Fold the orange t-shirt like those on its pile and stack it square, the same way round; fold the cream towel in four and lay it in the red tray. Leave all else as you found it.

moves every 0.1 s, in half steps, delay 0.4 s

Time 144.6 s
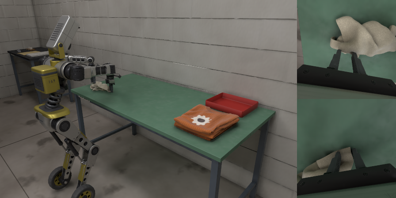C521 R414674752496600509537510408030e427604678 L370660774500600500569500428028e299597767

R497504505500500500494 L500502500500500500492
R496504508
R496504508497500499494 L501500502500500500494
R496504508498500501494 L501500502500500500494
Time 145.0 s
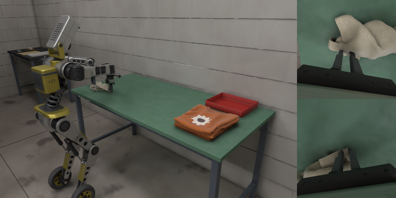C521 R414674753496600509537509408018e426604679 L370663774500600500569500428020e299599767

R495504506
R497504505 L500500500
hold
R498504501499500498490
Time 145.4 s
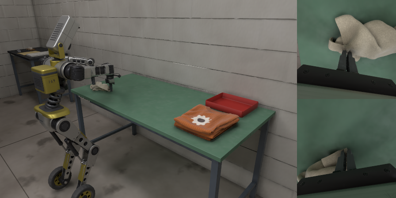C521 R414674755497600508537509407005e424605680 L370663774500600500569500428004e299599767

hold
hold
R501482496498504501500 L500484500500502500500
R503460491496510499500 L502468499500506500500
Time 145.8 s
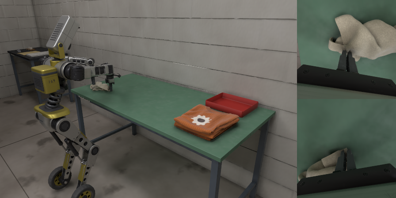C521 R413674756496600508537509407004e422605681 L370663774500600500569500428004e299599767

R505448488496512499500 L502458499500506500500
R504448486496512499500 L502458499500508500500
R504450486496516499500 L502460499500514500500e501476502
R506450486496520499500 L504462499500522500500
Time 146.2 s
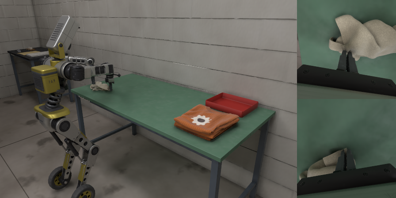C521 R413672755497600508535508407004e423604681 L370661774500600500568500427004e299598767

R507450483496526499500 L504462499498530501500
R509452482496528501500 L506462500498534501500
R510454480498528501500 L506460500500534500500
R510456478497528499500 L508462498500534500500
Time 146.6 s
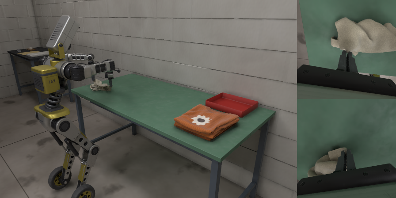C521 R414661752498600505525505403004e427597679 L370652774500600500561500421004e299595767

R511456475496530499500 L508462498500534500500
R512456473496530501500 L508462499500534500500
R512456471498528501500 L508462499500534500500
R513458469498528501500 L510462497500534500500
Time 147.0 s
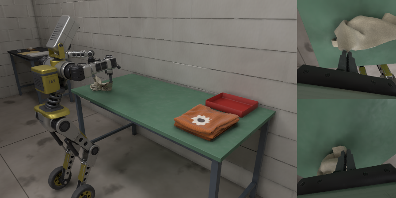C521 R416650748499600504505504400004e431591676 L372644773500600500540500408004e300591767

R515460468496530499500 L510462497500534500500
R516464470496528499500 L510466499500530500495
R509476481498516501500 L506478500500518500500
hold
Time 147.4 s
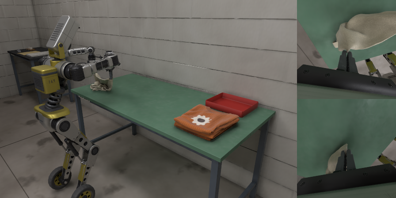C521 R419641742500600502484502401004e435586672 L373635773500600500515500401004e302588767

hold
L500502500
R502500499 L502502499
Re498492501 L502500499500502500500
